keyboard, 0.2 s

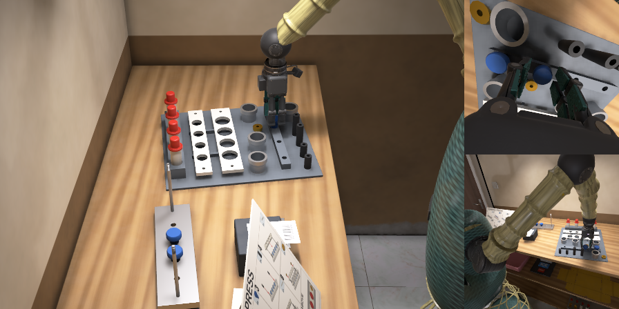R 109 1022 1611, 1 100 0, 14 -1 -99, 48. Base. Camera 1088, -1 59 81, 100 2 0

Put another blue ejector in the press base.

> f8 s1
